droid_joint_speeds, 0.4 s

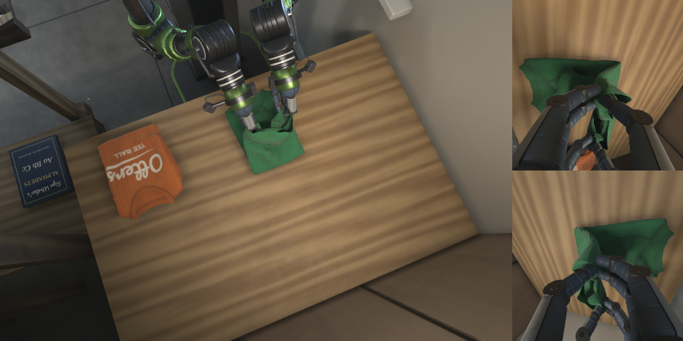R joints -24 -1 139 -20 -82 -158, 485 -87 148, 32 8 -94, -95 7 -31, 0, tips 0 -7 145, 12 6 146, -12 6 147. L joints -35 4 132 -26 -82 -153, 489 16 141, 31 -8 -95, 95 1 31, 0, tips 0 8 145, 12 -4 146, -12 -5 147. Torso joints 542. Base. Camera 754 -197 973, -18 8 -98, 44 90 0

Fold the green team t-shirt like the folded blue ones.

[-0.17, -0.40, 0.10, -0.21, 0.31, 0.27, 1.00, 0.000, 0.000, 0.000, 0.000, 0.000, 0.000, 0.000, 0.000, 0.000, -0.20, -0.32, 0.10, -0.23, 0.20, 0.26, 1.00, 0.000, 0.000, 0.000, 0.000, 0.000, 0.000, 0.000, 0.000, 0.000, 0.000, 0.000, 0.000, 0.000]
